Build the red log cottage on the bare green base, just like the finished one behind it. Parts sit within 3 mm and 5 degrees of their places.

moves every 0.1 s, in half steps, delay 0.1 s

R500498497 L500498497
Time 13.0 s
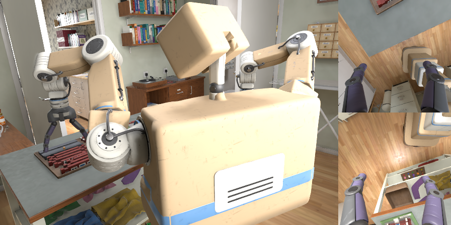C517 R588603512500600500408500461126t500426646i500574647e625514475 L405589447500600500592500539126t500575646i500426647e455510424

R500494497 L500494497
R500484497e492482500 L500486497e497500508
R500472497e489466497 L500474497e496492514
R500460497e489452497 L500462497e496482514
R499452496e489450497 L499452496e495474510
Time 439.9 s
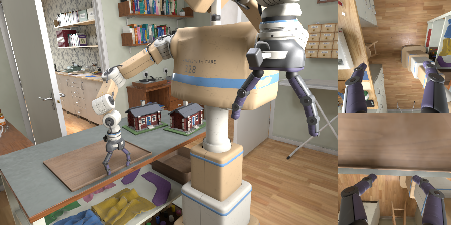C517 R438639486500600500570500571085t500449646i500550647e434543533 L551540357500600500428500570126t500575646i500426647e551467411

R493508511
R489504517
R476504528
R467502538
R456502547
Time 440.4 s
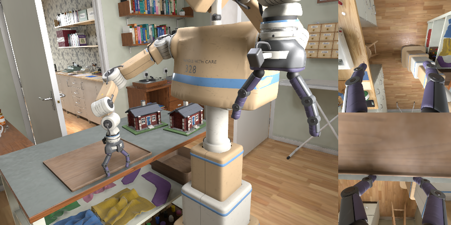C517 R436641488501600500570499571086t500449646i500551646e434544535 L551540357500600500428500570126t500575646i500426647e551467411

R453502550
R453502553i500498501
R453502553
R454502551
R454504551
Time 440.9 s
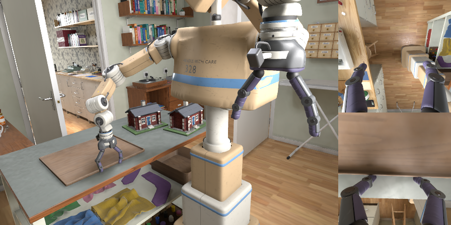C517 R424641499501600500570499571086t500449646i500551646e432541543 L551540357500600500428500570126t500575646i500426647e551467411

R455504549t500499501i500498501
R456502547
R467504538
R481502527i500498501
R493500514t500501500
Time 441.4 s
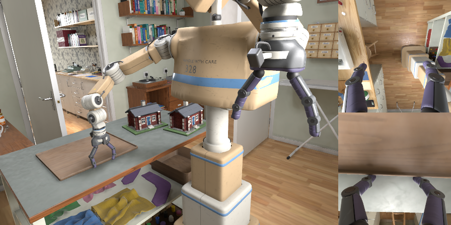C517 R414641509501600500570499571087t500448646i500551646e431538549 L551540357500600500428500570126t500575646i500426647e551467411

R500492506i500498501
R504478502
R507462499t500501500
R507464496
R506472498i500501499
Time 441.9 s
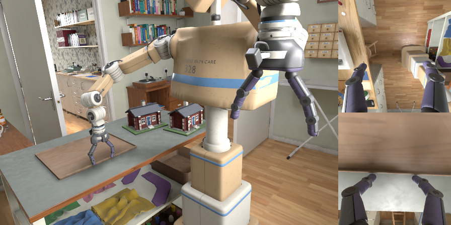C517 R413638511500600500570500571084t500449646i500549647e431536551 L551540357500600500428500570126t500575646i500426647e551467411

R504486499
hold
Ri500501500
hold
hold
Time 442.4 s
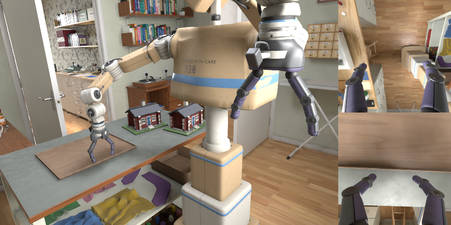C517 R414634510500600500570500571085t500449646i500550647e430535552 L551540357500600500428500570126t500575646i500426647e551467411

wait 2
R503488500
R503478500500496500500
R503460500500480500500
R503444500500464500500
R506436500500442500500
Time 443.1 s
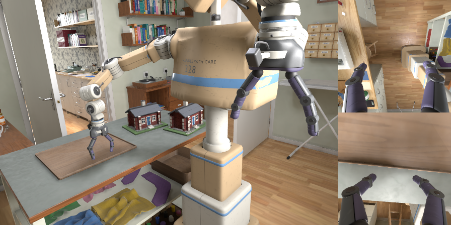C517 R414629510500600500563500578085t500449646i500550647e430533553 L551540357500600500428500570126t500575646i500426647e551467411

R504432502500426500500
R503432500500418500500
R503430500502414499500e492460499
R504436499502420499500e490452495
R503442500500428500500e492448496
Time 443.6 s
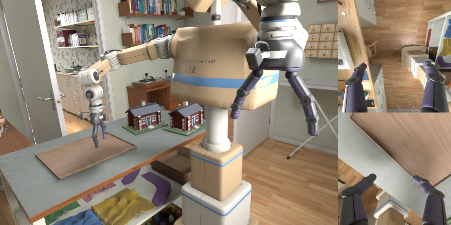C517 R414612510500600500499500600085t500449646i500550647e428523557 L551540357500600500428500570126t500575646i500426647e551467411

R503456500500448500500e495462497
R503474500500470500500e496480493
R503488500502486499500e499490493
hold
hold
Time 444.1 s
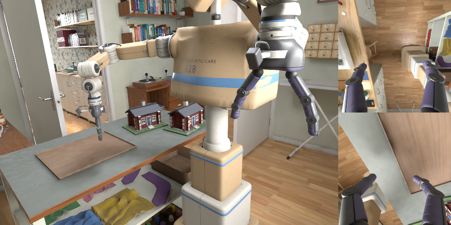C517 R414604510500600500466500594085t500449646i500550647e427514557 L551540357500600500428500570126t500575646i500426647e551467411

hold
R504496502
hold
hold
hold
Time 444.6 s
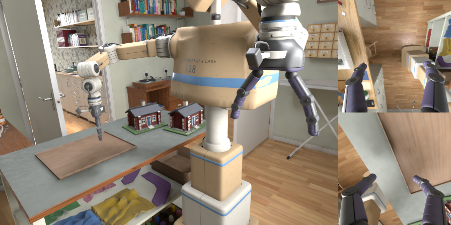C517 R414605510500600500466500594085t500449646i500550647e427514557 L551540357500600500428500570126t500575646i500426647e550467411

hold
hold
hold
hold
hold
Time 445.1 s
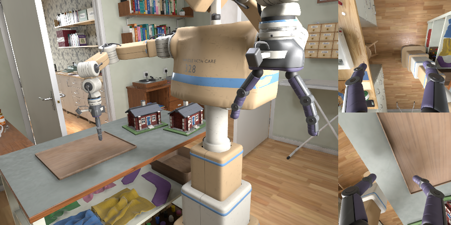C517 R414605510500600500466500594085t500449646i500550647e427514557 L551540357500600500428500570126t500575646i500426647e550467411

done
